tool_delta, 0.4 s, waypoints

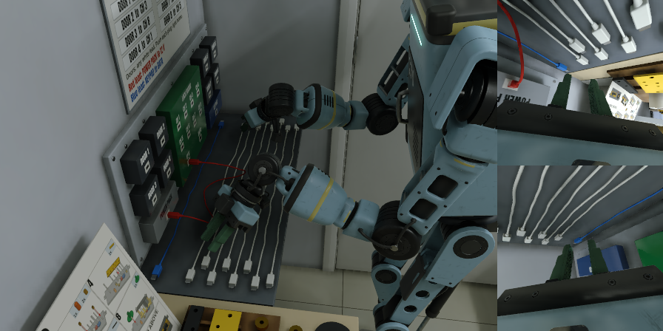R -36 734 1211, -45 71 54, -77 -1 -64, 27. L -124 747 737, -62 70 -34, 47 -1 -88, 30. Base. Camera 1630, -3 59 81, 100 5 0

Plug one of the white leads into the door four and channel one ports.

R471447561525500525500 L495506527478500478500 B500500500
